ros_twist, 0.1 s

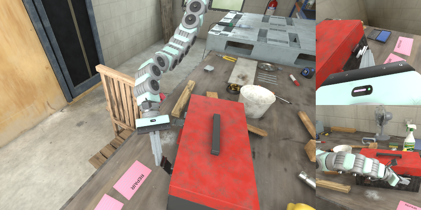R 877 171 955, 63 55 -54, 66 -75 0, 0. Camera 1132 302 1436, -67 -36 -65, -48 88 1

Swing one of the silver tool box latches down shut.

twist: {linear: {x: -0.002, y: 0.046, z: 0.019}, angular: {x: 0.00, y: 0.00, z: 0.00}}
gripper: {position: 0.000}
